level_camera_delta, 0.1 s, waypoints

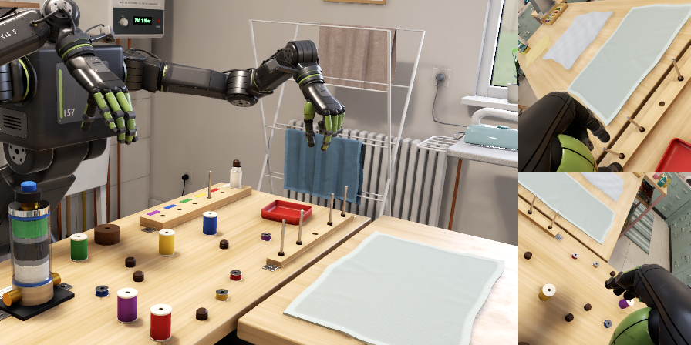R -266 235 1091, 0 100 0, 85 0 -53, 96, tips 15 -12 123, 21 106 124, 4 106 125, -13 107 122, -28 104 102. L 155 292 1356, -1 100 -2, -60 1 80, 15, tips 15 -26 125, 15 -68 126, 7 -43 74, -10 -41 66, -21 -39 59. Base. Camera 476, 2 26 96, 100 -6 0

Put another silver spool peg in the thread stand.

R499500499 L543525492500487499499t500501499i500500500m500500500l500500500 B500499500
